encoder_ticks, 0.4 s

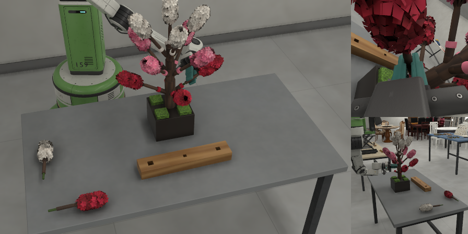R joints -106 42 65 44 -136 -67 53, 628 549 924, 100 -6 -5, 1 -54 84, 12. Torso joints 478. Base. Camera 2178 472 2005, -77 1 -63, 0 100 1
842,2527,2793,2550,501,1281,2651,12,478,0,0,2048

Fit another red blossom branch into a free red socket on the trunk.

834,2510,2798,2566,518,1289,2653,7,477,0,0,2048
